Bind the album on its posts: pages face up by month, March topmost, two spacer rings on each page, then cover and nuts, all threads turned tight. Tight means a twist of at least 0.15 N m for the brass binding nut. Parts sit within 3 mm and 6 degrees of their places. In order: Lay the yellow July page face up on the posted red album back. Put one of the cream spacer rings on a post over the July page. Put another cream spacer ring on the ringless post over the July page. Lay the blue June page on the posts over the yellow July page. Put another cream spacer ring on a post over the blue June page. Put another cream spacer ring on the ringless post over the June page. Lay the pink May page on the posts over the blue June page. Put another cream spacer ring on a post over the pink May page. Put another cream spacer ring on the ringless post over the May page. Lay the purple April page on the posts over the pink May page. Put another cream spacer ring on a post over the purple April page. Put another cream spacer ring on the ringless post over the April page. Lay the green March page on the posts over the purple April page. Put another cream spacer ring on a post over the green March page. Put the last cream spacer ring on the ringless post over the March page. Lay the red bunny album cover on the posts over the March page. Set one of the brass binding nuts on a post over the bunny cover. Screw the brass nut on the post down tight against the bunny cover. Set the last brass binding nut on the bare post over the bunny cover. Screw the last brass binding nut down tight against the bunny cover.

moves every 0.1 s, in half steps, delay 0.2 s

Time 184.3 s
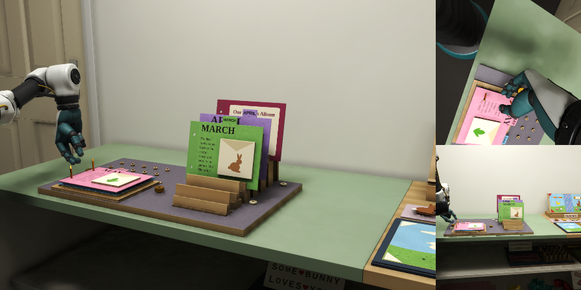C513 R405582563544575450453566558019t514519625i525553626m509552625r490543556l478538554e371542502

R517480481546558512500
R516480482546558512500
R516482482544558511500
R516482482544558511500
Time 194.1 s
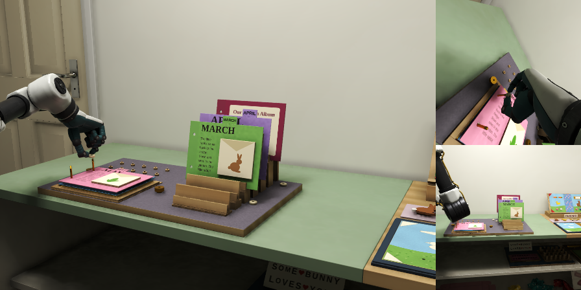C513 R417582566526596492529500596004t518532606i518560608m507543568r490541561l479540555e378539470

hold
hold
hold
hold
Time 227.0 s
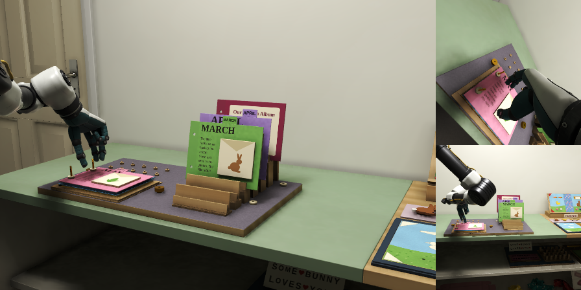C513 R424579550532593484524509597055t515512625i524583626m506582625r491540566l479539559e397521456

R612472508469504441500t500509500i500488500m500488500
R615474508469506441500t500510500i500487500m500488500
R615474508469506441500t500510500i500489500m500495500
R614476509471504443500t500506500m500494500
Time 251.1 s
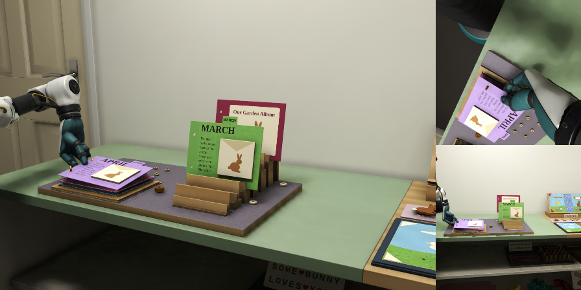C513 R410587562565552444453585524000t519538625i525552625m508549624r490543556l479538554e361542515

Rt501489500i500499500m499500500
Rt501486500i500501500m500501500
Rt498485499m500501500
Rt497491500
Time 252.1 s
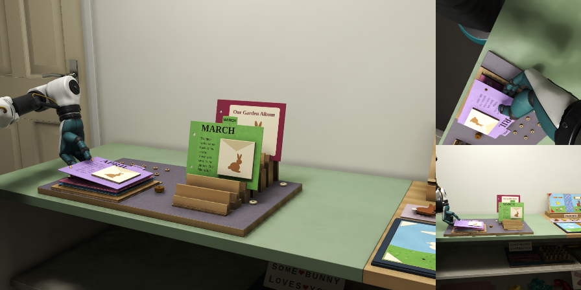C513 R409587562564553444452584525018t516518624i525552625m508549624r490543556l479538554e361542515

R498498503494502521500
R495498506494504521500
R487496507498504516500
R480492510502504507500
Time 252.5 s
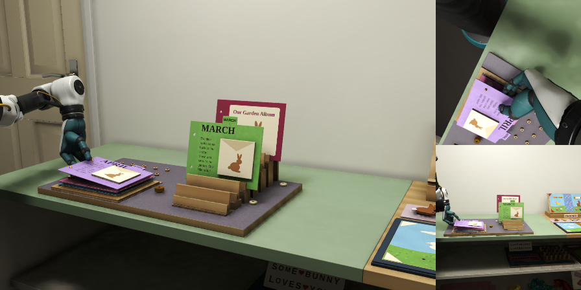C513 R409588563557558442443579523018t516518624i525552625m508549624r490543556l479538554e365540518

R474476511509510502500
R476462509517520501500
R486456502528534503500
R499464494538544504500
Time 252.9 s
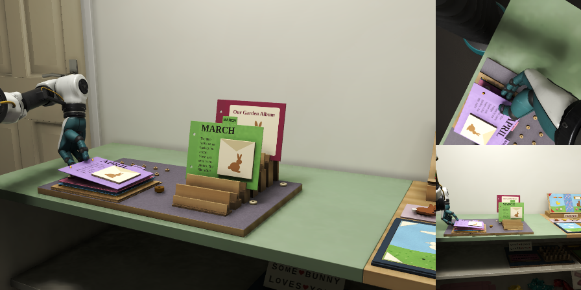C513 R405585565552562441442576528018t516518624i525552625m508549624r490543556l479538554e365540518

R513472487544554506500
R518478483546558505500
R520482480549560505500
R517484478549558505500
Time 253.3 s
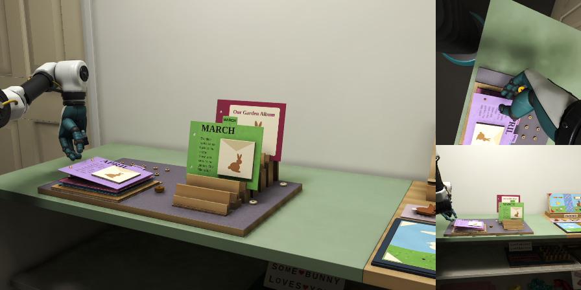C513 R405580564533577446454564562018t516518624i525552625m508549624r490543556l479538554e377541503

R516484479549558505500
R516484479551560506500
R516484479549558505500
R514486478548556506500
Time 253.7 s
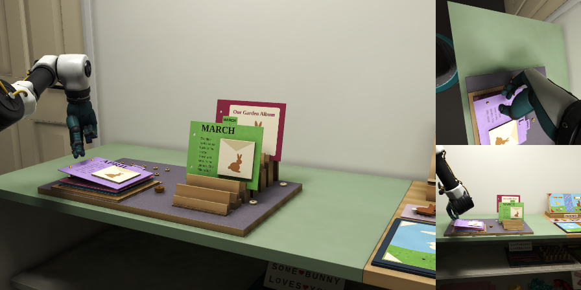C513 R408578561513592464483538591018t516518624i525552625m508549624r490543556l479538554e394531476

R511488483541548506500
R507490488534540506500
R504492495523528503500
R502496497516518502500
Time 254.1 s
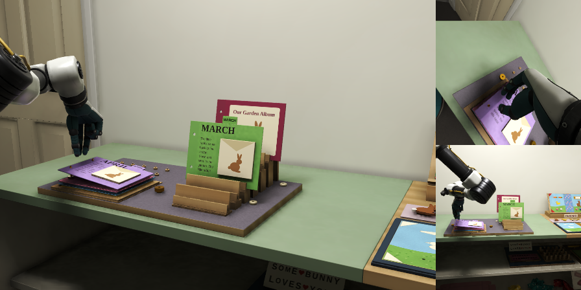C513 R411576558502600490515509598018t516518624i525552625m508549624r490543556l479538554e405515457

hold
R500500500503504500500
hold
R499498502
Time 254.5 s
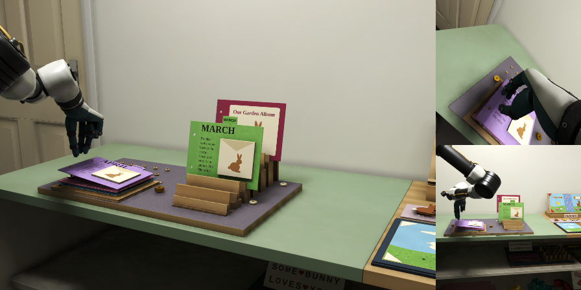C513 R411575557500600500526500597018t516518624i525552625m508549624r490543556l479538554e405512454

hold
hold
Rt500499501i501503501m500499500
Rt499493501i501516503m498495494r500500501
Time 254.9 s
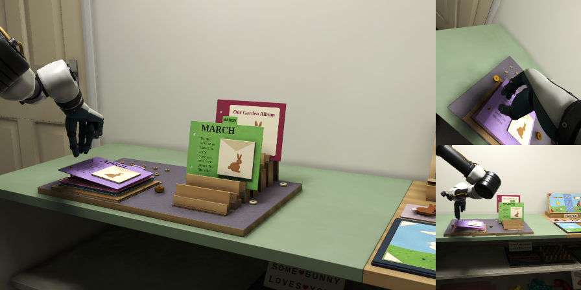C513 R411575557500600500526500596018t516518624i525552625m508549624r490543556l479538554e405512454

Rt499483501i499533503m496489476r500498502l500500501
Rt499478500i492544499m498492460r500497504l501500502
Rt500477498i492535497m500498463r500498507l500501504
Ri494523495m501504476
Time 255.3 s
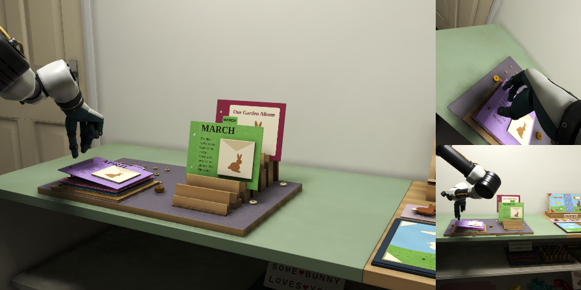C513 R411575557500600500526500596043t515503626i524583629m504538600r490541558l479538555e405512454

Rt500492498i495509497m501503492r500500504
Rm501502497r500500502l501500501
Rm501502498r500500502l501500501
R499502502500504500500i500501500
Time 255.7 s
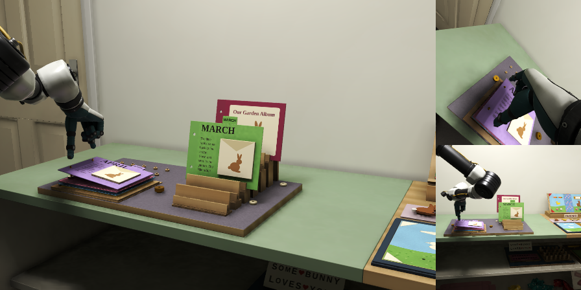C513 R411575557500600500526500596070t515488623i516605624m506542577r490540564l478539559e405512454

R500508503500510500500m500501498
R503520502500518500500
R503530502500524500500
R503532500498524499500
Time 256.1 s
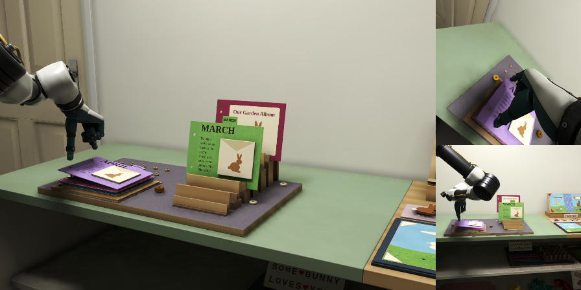C513 R412577557500600500532500595071t515488623i515604624m506544574r490540566l479539560e401517454

R500526500498516499500
R500518503
R503510502
hold
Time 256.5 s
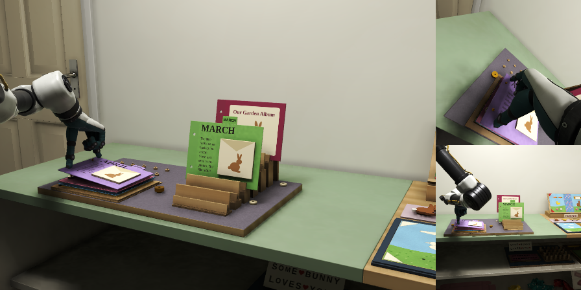C513 R412583557500600500543500590071t515488623i516604624m506544574r490540566l479539560e392526456

R499498502
R494498501
R491496498
R493496500
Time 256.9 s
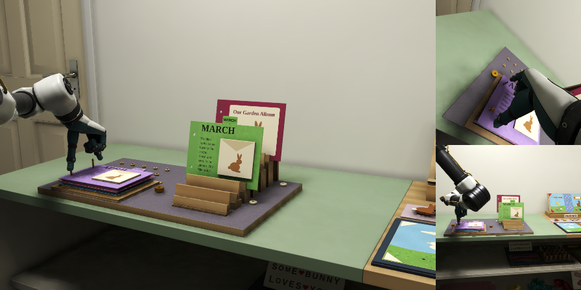C513 R413583557500600500543500590071t515488623i516604624m506544574r490540566l479539560e391526456

R495498504
R498498506
R502498504
R503498500
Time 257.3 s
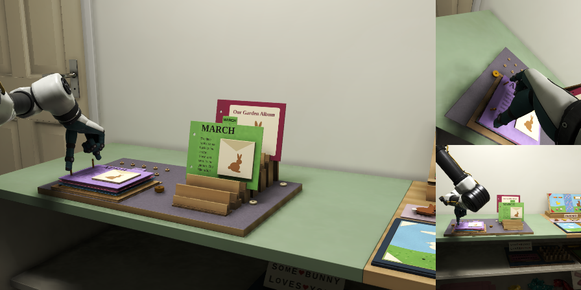C513 R412583557500600500543500590071t515488623i516604624m506544574r490540566l479539560e391526456

hold
R500498500
hold
hold
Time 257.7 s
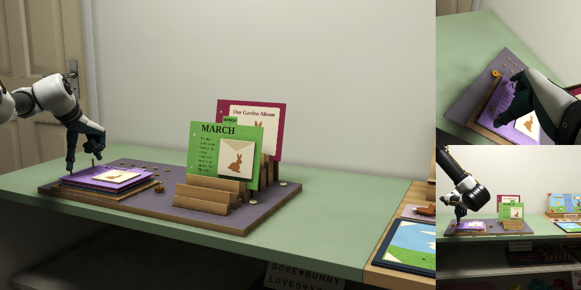C513 R413583557500600500543500590071t515488623i516604624m506544574r490540566l479539560e392526455

hold
hold
R498498503
hold
R498500503
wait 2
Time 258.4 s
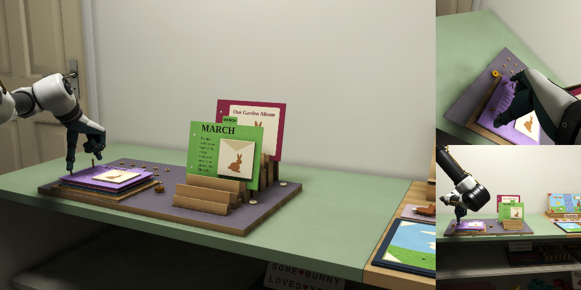C513 R412583557500600500543500590071t515488623i516604624m506544574r490540566l479539560e391526456

hold
R498490503500496500500
R495482504500490500500
R495468504500482500500
R492462504500478500500
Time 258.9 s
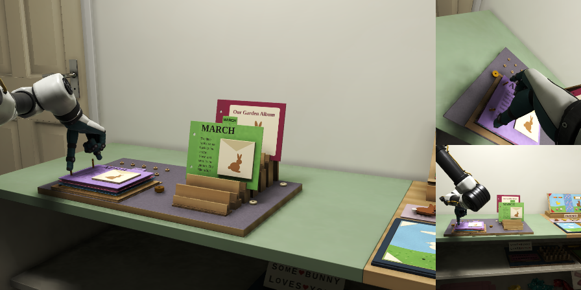C513 R412582557500600500540500592071t515488623i516604624m506544574r490540566l479539560e393525455

R492464504500478500500
R493474502500484500500
R493484502
hold
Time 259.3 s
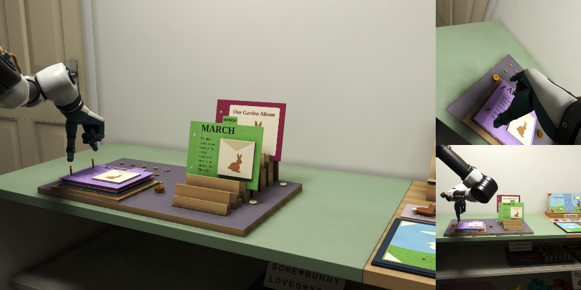C513 R411576557500600500528500596071t515488623i516604624m506544574r490540566l479539560e403515455

hold
hold
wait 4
R499498502500498500500
hold
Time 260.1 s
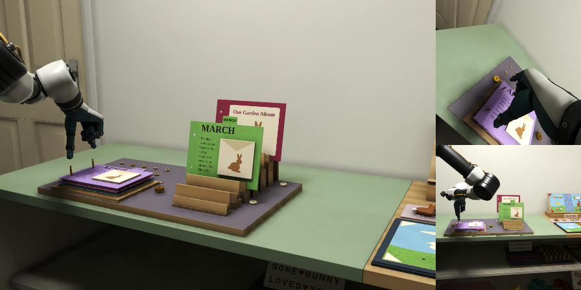C513 R411575557500600500527500596071t515488623i516604624m506544574r490540566l479539560e404514454

Rt514508502i501507498m500500505r500500501
Rt545536498i504520490m499508528r500499513l500501503
Rt560566482i508529483m497548551r497522546l497506526
Rt543587461i509531477m498593534r493573549l489537544
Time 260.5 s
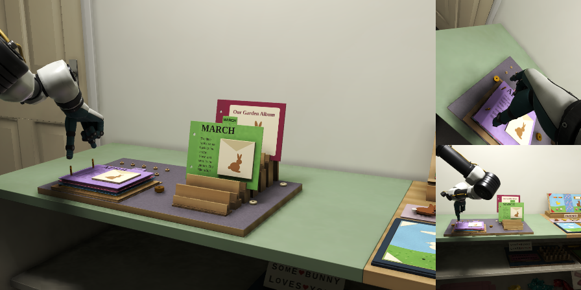C513 R411575557500600500526500597066t532497625i517611621m506543583r490539569l479539560e405513454

Rt503584453i507519484m499596503r493603516l479574527
Rt481555467i504509490m501562481r495584487l482576500
Rt481525486i502504495m501522485l493546487
Rt489505500i501500499m501498501r500507494l500516489
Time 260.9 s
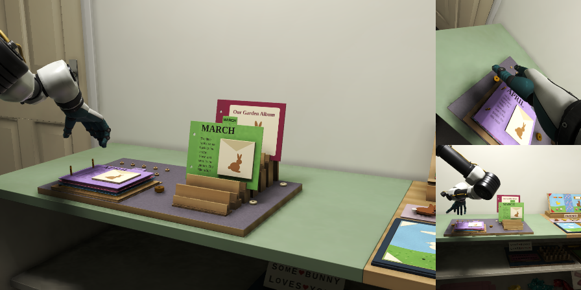C513 R411575557500600500526500597031t569595578i526639602m504643612r483634607l460605599e405513454

Rt493494509i502491508m500453519r501484511l501498502
Rt488487515i503482513m501405499r504430519l507462515
Rt480481515i503481513m501403459r507399484l515424497
Rt478484509i501482509m500440442r507416450l517426464
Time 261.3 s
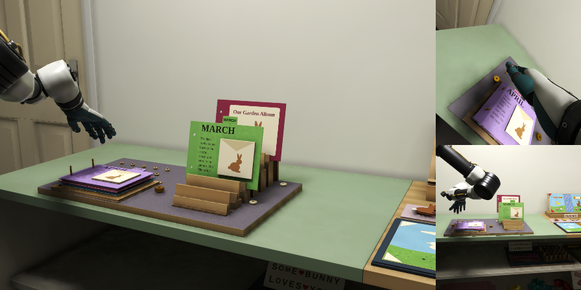C513 R411575557500600500526500597004t554595585i528628612m505599626r484620615l461610597e405513454

Rt485490504i500490504r504462441l520459453
Rt493496501i500494501l508493467
Rt499497502i500501498m500500493l499500488
R500498503500502500500t500498501m500501495l500501496
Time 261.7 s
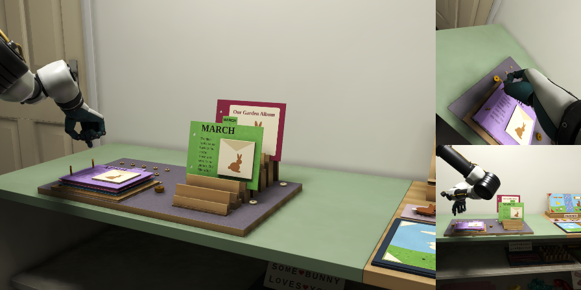C513 R411575557500600500526500597000t533580594i528608623m505539569r490537561l478536559e405513454

R510500503500508500500t500499500l500500498
R524504501500518500500
R550510500500536500500l500500499
R574514502500554500500
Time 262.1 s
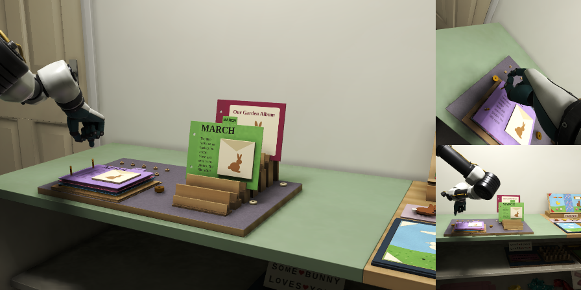C513 R413576557500600500531500595000t533578595i528609621m505540564r490537559l478537555e405514455

R593518500500564500500
R597518501498568499500
R598518500498570499500
R598518500498572499500
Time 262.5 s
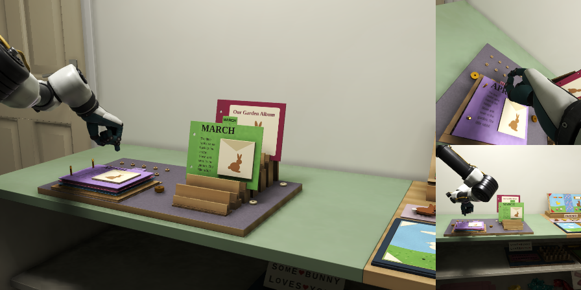C513 R432580557499600500569500572000t533578594i528610621m505540564r490537559l478537554e403518459

R601518499500572497500
R600518501500570497500
R600518501500570497500
R598518500500570500500
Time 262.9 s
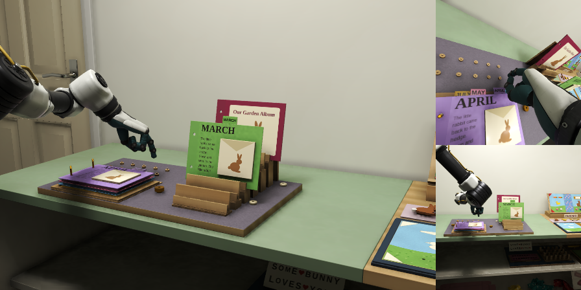C513 R449583557500600500592500539000t533578594i528610621m505540564r490537559l478537554e400525470

R591516499500566500500
R581514499498558499500
R566510500498548499500
R553508500498538499500
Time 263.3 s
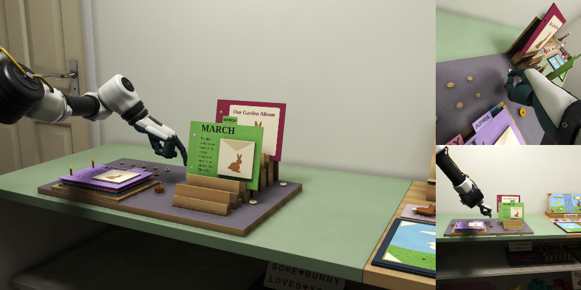C513 R467587556499600500600501497000t533578594i528610621m505540564r490537559l478537554e399529488

R536504500500526497500
R520500500500516497500
R507498498
R501496498500504500500
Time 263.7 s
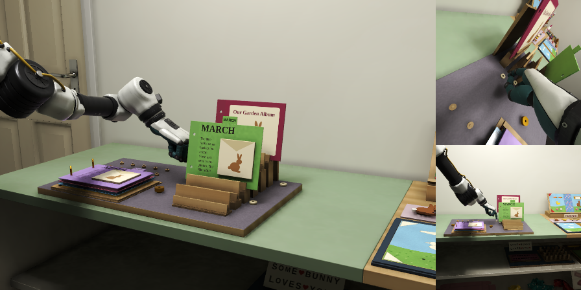C513 R475589556500600500597500477000t533578594i528610621m505540564r490537559l478537554e399528499

hold
hold
hold
hold
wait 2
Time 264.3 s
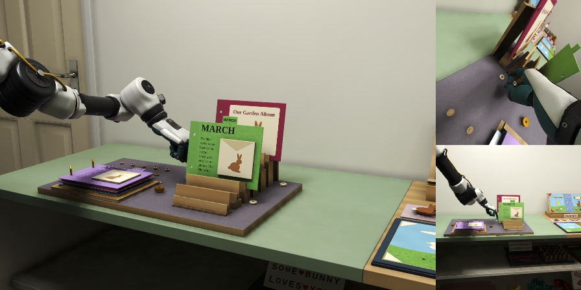C513 R476589556500600500597500475000t533578594i528610621m505540564r490537559l478537554e399528500

R497496498
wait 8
R500506507
R502516514
R503522515
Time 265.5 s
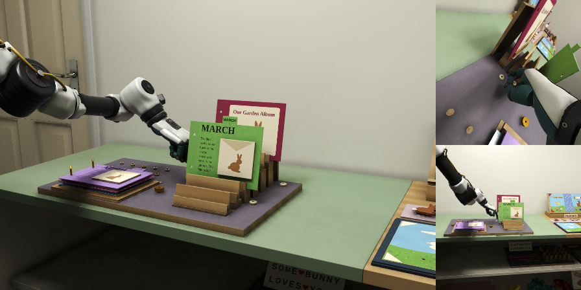C513 R476589556500600500597500475000t533578594i528610621m505540564r490537559l478537554e399528501

R503520510
R501516506
R496510502
R489504504
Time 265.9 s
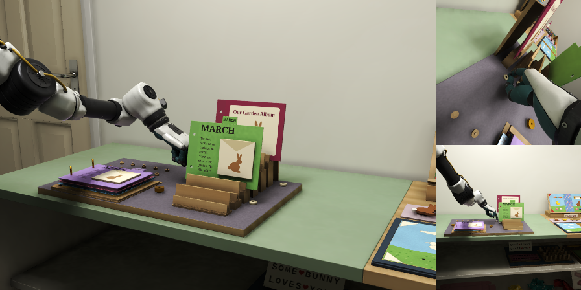C513 R477594558500600500597500475000t533578594i528610621m505540564r490537559l478537554e398528507

R480500507
R473500512
R472498514500498500500
R471498515i501498501
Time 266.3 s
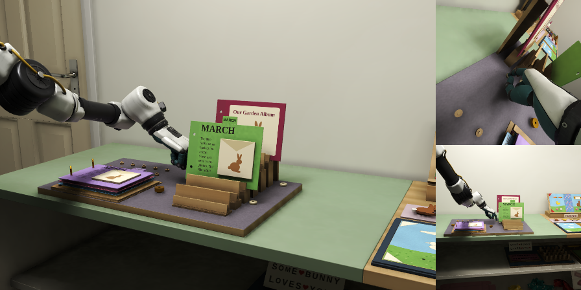C513 R474595560500600500597500475000t533578594i528611620m505540564r490537559l478537554e396529507

R472498514
R472498514i501497502
R472496514i500497502
R473494512
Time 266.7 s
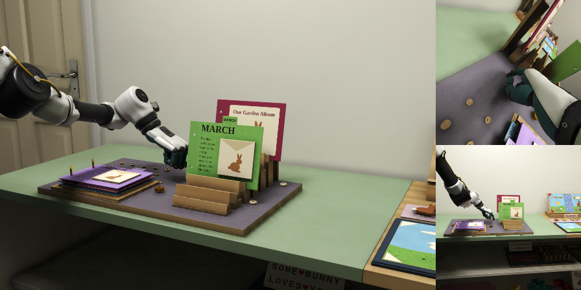C513 R470595563501600500597499476000t533578594i529611621m505540564r490537559l478537554e394531507

R477488507500502500500i499496501
R490478493500510500500
R509468472502520501500i500499500
R532468442503536500500i500502499
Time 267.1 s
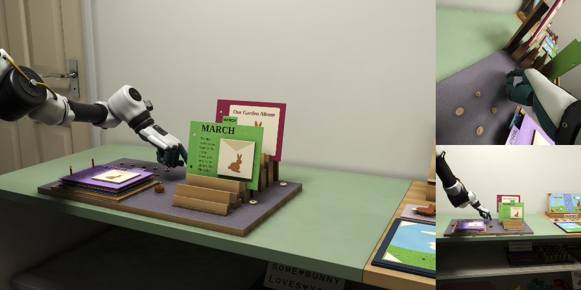C513 R465593564501600500596499474000t533578594i529608622m505540564r490537559l478537554e392532506

R546476420504546498500
R542486426504542498500
R530490447503530500500
R512494474500516500500
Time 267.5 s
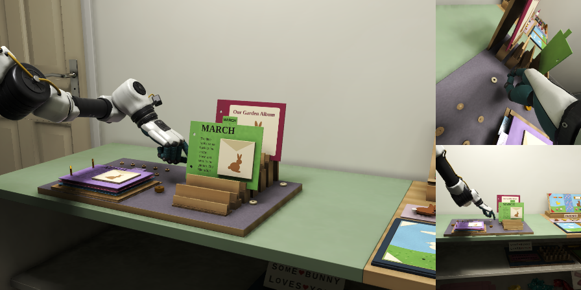C513 R472589553501600502588500452000t533578594i529609621m505540564r490537559l478537554e398529501

R504494491500508500500
hold
R497496500
hold
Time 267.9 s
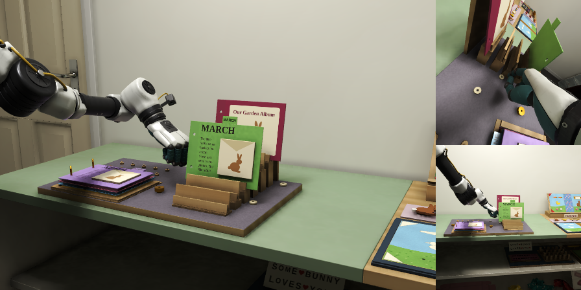C513 R475589549502600503583500444000t533578594i529609621m505540564r490537559l478537554e400528500

hold
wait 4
R502506507
R506516512
R507522513501498498500
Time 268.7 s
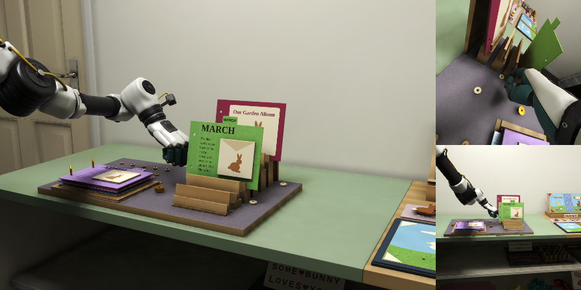C513 R475589549502600503583500443000t533578594i529609621m505540564r490537559l478537554e400528501

R507520510
R502516504
R498512503
R492506504
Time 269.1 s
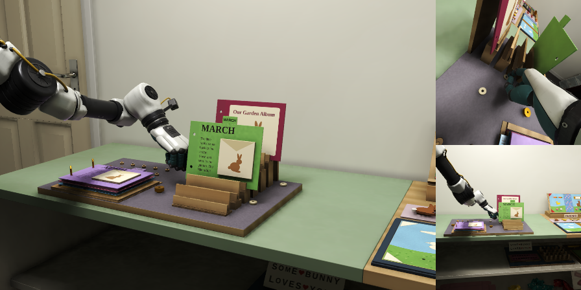C513 R476594551502600503583500444000t533578594i529609621m505540564r490537559l478537554e398528507

R486502509
R479500514
R477498517
R474498521
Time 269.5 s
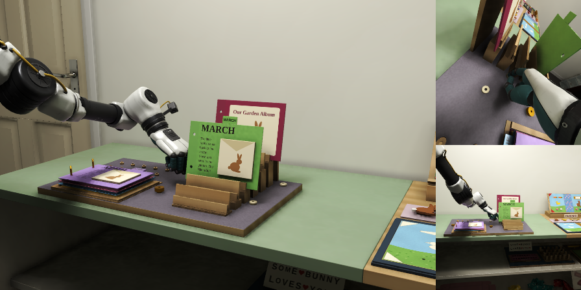C513 R475595552503600503583500444000t533578594i529612621m505540564r490537559l478537554e397528508

R474498521i500497501
R474498521
R475498519i500497502
R475498519i500497502
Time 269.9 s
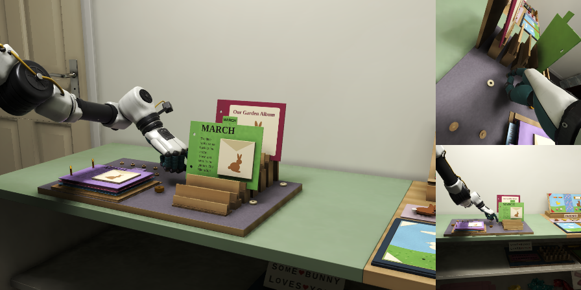C513 R471595556503600503583499444000t533578594i529611620m505540564r490537559l478537554e394530510

R475498519i500496502
R475498519
R475500519
R475500519
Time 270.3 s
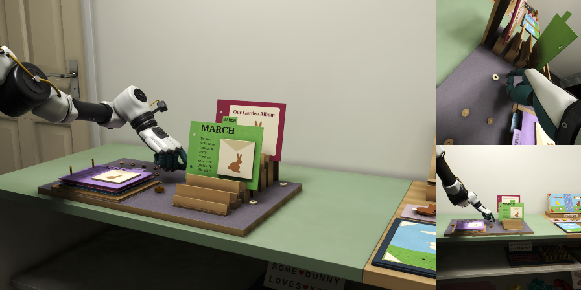C513 R467595560503600503583499444000t533578594i529611621m505540564r490537559l478537554e392531512

R475498519i499498501
R477494517
R482488514i499497501
R495474504499492502500
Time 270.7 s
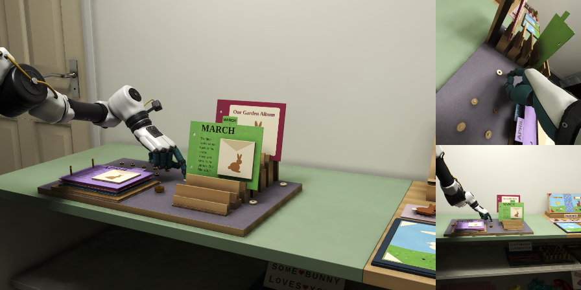C513 R463595564503600503583499444000t533578594i529611622m505540564r490537559l478537554e389531514

R513464493499482502500i500499500
R537462475496462502500i500501499
R554466469496448502500i501502499
R557472465496442502500
